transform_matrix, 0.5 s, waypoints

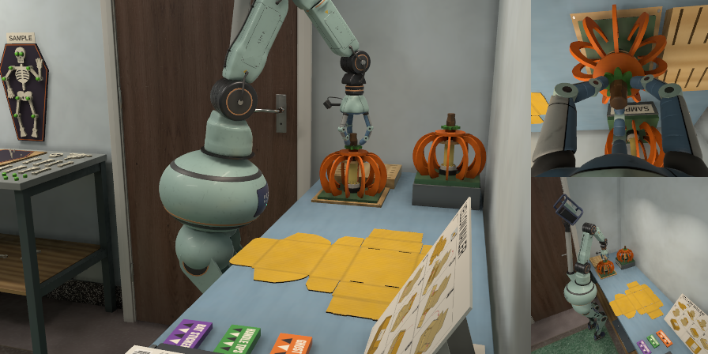R 329 192 968, 0 0 -100, 67 74 0, 37, tips 0 -26 147, 23 13 147, -23 13 146. Base. Camera 368 -1723 1307, -17 96 -24, 99 17 -1
matrix: -0.739 0.674 0.003 0.329 0.674 0.739 0.003 0.192 -0.001 0.004 -1.000 0.968; gripper: 0.037; thumb: 0.000 -0.026 0.147; index: 0.023 0.013 0.147; middle: -0.023 0.013 0.146
base: 0.000 0.000 0.000

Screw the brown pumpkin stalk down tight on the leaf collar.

matrix: -0.918 -0.396 -0.001 0.329 -0.396 0.918 0.000 0.192 0.001 0.000 -1.000 0.968; thumb: 0.000 -0.027 0.147; middle: -0.024 0.013 0.147
